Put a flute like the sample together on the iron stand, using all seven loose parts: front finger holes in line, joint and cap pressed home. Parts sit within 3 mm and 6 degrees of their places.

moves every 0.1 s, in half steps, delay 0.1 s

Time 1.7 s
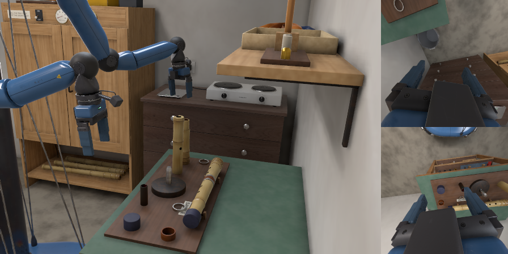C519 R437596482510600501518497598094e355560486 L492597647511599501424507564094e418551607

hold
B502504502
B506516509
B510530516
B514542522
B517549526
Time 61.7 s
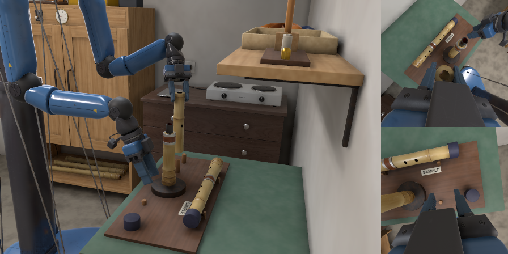C519 R476624490541591490476500403047e375561514 L494576556516583446404500471041e415559613

L513400470500468500500
L514406458500470500500
L517412449498470499500
L519416441498472499500
L517424434500474500500
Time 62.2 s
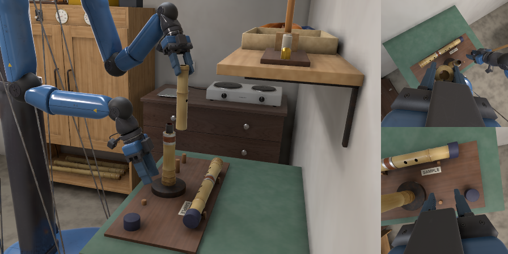C519 R476624490541591490476500403047e375561514 L498550546531583454417500444041e427555604

L508430429500476500500
L495438430498478499500
L473458440499480498500
L457478454499484498500
L453494470498488499500
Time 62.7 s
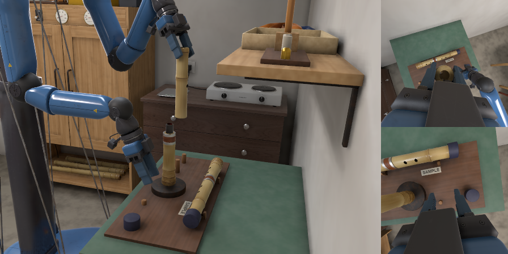C519 R476624490541591490476500403047e375561514 L497535528541583462432500427041e435547587

L457506482499490502500
R499498502 L474514490
L490516497500498500500
L500510500
hold
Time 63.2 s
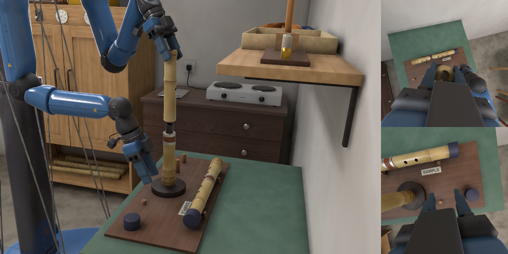C519 R476624490541591490476500403047e374561515 L489537524543583464436500423041e429548585

L500500500
hold
hold
hold
hold
hold
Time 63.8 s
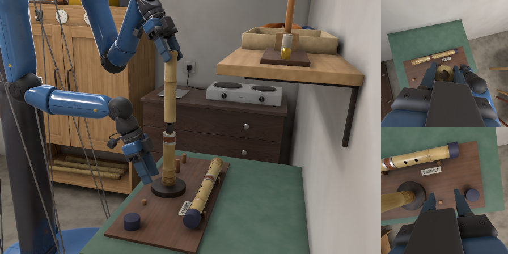C519 R476624490541591490476500403047e374561514 L489538524543583464436500423041e429549585

L498502501502500501500
L498504501
L498508499
L500510500
L499510502
L499508502
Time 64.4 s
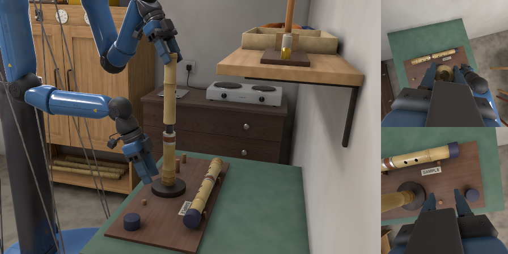C519 R476624490541591490476500403047e374561514 L489540524543583465436500423041e428549585

L500508500
L500510500
L498510499
L498510499
L499508502
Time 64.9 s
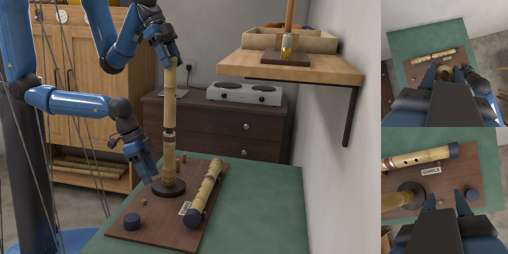C519 R476624490541591490476500403047e374561514 L489543524543583465436500423041e427550587

L499508502
L500510500
L500510500
L498510499
L498510499
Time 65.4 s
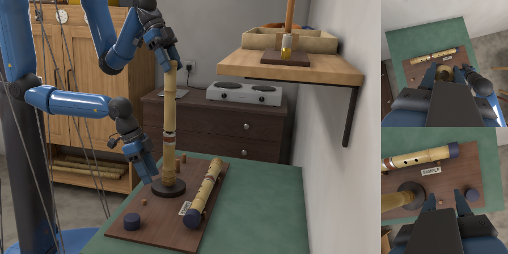C519 R476624490541591490476500403047e374561514 L489546524543583465436500423041e426551588

L499510502
L499508502
L499510502
L500514500
L500520500501500502500
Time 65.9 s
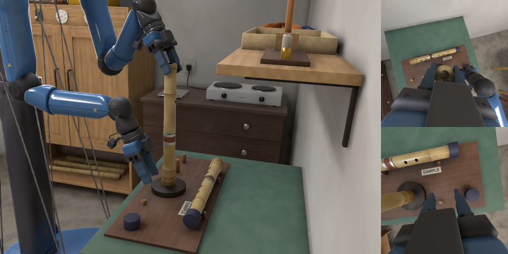C519 R476624490541591490476500403047e374561514 L489547524543583464436500423041e425552590

L502524499
L502528499
L502500499500500500500
L500498500501500502500
hold
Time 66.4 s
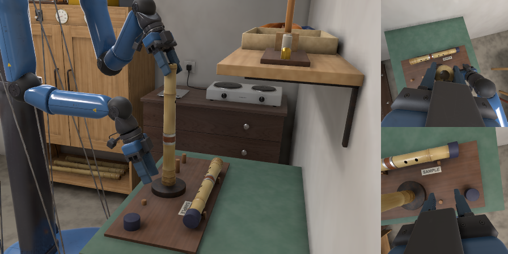C519 R476624490541591490476500403047e374561514 L489548524544582464436500423040e424552590

hold
hold
hold
hold
L500498500501500502524
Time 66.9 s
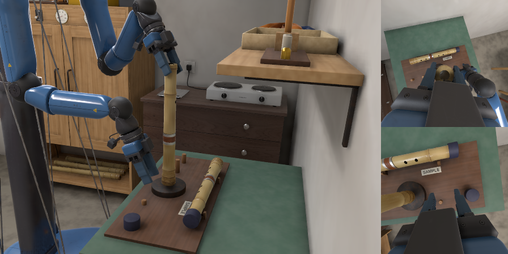C519 R476624490541591490476500403047e374561514 L489548524543583464437500423041e425552590

hold
hold
hold
L498500501
hold
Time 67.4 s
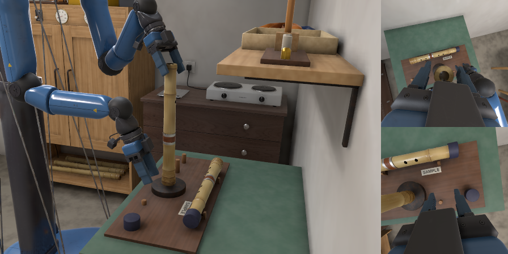C519 R476624490541591490476500403047e374561514 L489548524543583465437500423065e425552589

hold
hold
R496508486499502496526 L487504511499500498500
R489520472497504489500 L470508525497498495500
R481528459494506484500 L452514543499496498500
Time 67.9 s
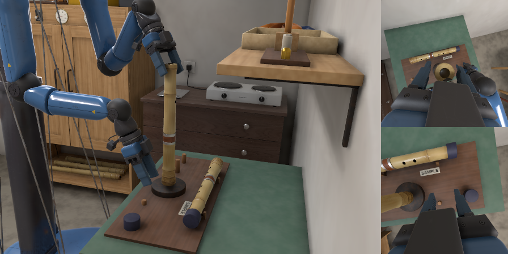C519 R475626488543590489475500403047e374561515 L487549525544583464437500423065e424553590

R473534449493508479500 L442520556499496498500
R471538442492508477500 L445532569500494500500
R473538442492508477500 L455542577501494502500
R477532450493508479500 L484552577503494505500
R482526460494508484500 L511560576506494508500
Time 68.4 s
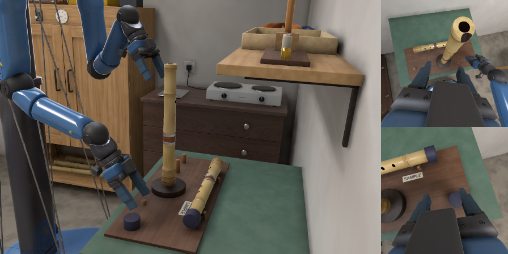C519 R469636473559578481469500405073e367561517 L474557543545582466440500420065e409560607

R487520471495506490500 L528560575507494510500
R491512481495504494500 L538554569509494511500
L540544555509494511500
R497502497501500498500 L539532538507494510500
L531522523506496508500
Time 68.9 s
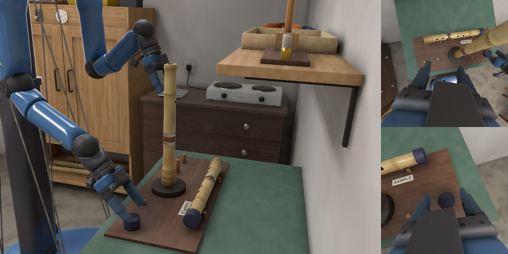C519 R466639468564573476465500406073e367561518 L483572561538589474445500416065e404561616

R500500500 L519512514505498506500
L509506507
hold
L500500500
hold
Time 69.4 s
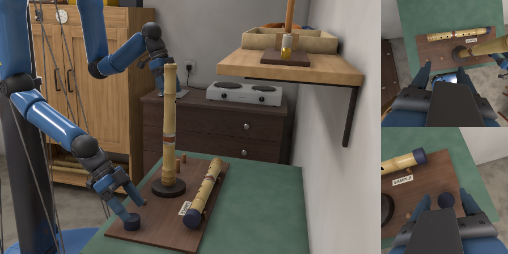C519 R466639468564573476465500406073e367561518 L486574564536591477446500416065e407561614

hold
R500512500
R500526500
R500532500
R500532500
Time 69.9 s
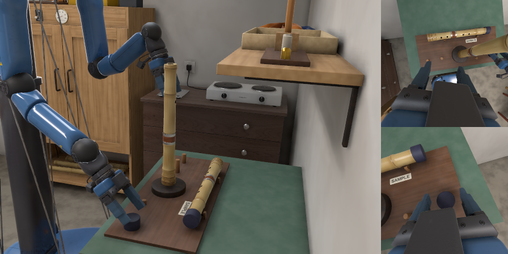C519 R466643468564573476465500406073e368561517 L486574563536591477446500416065e407561614

R500526500
R499518502
R499508502
R500502500
hold
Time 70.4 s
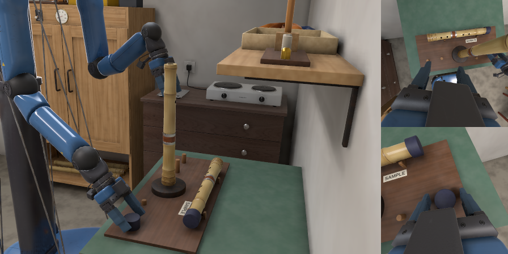C519 R466648468564573476465500406073e371561515 L486574563536591477446500416065e407561614

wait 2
R500500500500500500460
R500500500500500500460
R500500500500500500460
hold
R500498500500500500460
R500498500500500500460
R500500500500500500490
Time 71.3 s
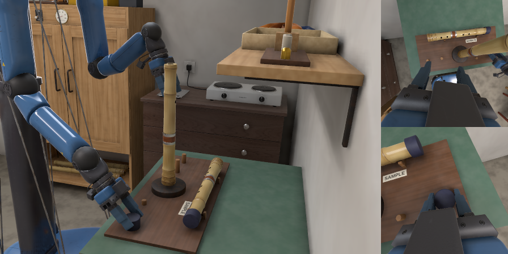C519 R466648468564573476465500406047e371561515 L486574563536591477446500416065e407561614

R500500500500500500490
R500488500500498500490
R500470500
R499448502500496500500
R501426504500494500500
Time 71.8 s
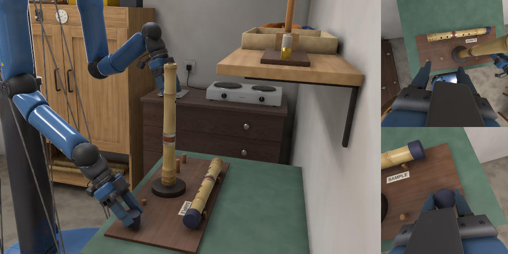C519 R466644468564573477466500406047e370561516 L486574563536591477446500416065e407561614

R502410507500492500500
R504402509500490500500
R507400512500490500500
R510398515500490500500
R512398518501490498500
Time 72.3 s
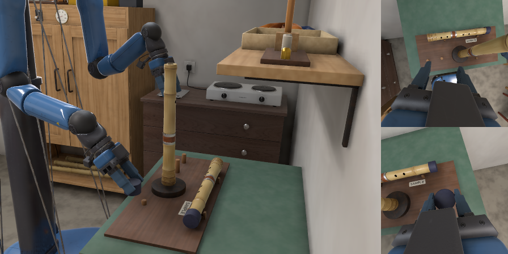C519 R467618470566573482474500403047e362561521 L486574563536591477446500416065e407561614

R515398521501490498500
R516400525500490500500
R516402530500490500500
R520402533500490500500
R521404535500490500500
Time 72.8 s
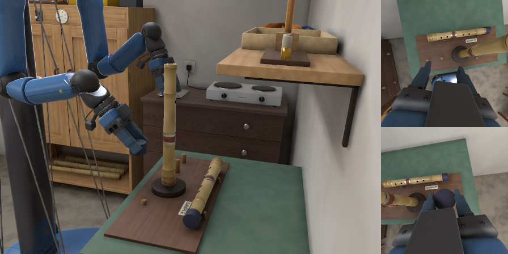C519 R471590477567573488483500401047e361560521 L486574563536591477446500416065e407561614

R522406538500490500500
R526408541501490498500
R527408545502490499500
R528410548502492501500
R527412549500492500500
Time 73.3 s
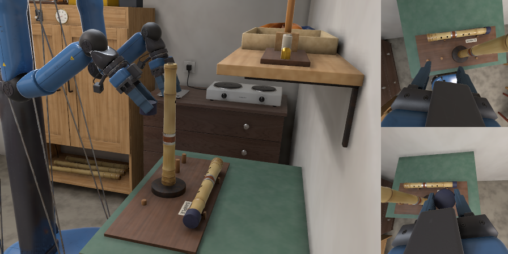C519 R477564489568573494492500400047e370561516 L486574563536591477446500416065e407561614

R527414551500490500500
R528414554500490500500
R528416556500490500500
R526420562502490501500
R524426567502490501500
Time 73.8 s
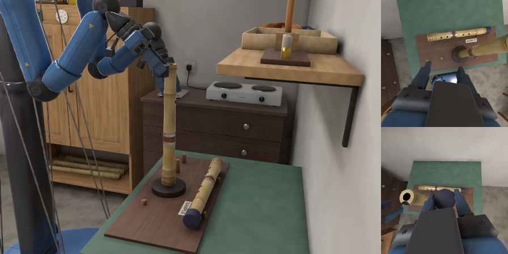C519 R484540504569573500500500400047e391559512 L486574563536591477446500416065e407561614

R521440571500492500500
R516462575500492500500
R511488570500492500500
R509510557500494500500
R504522537501496498500
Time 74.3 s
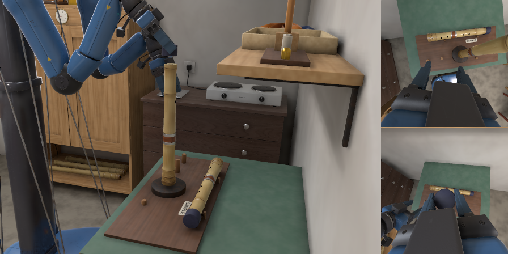C519 R489530523568573505508500400047e406554517 L487574564536591477446500416065e407561614

R499524516
R499518502
R501508498
hold
hold
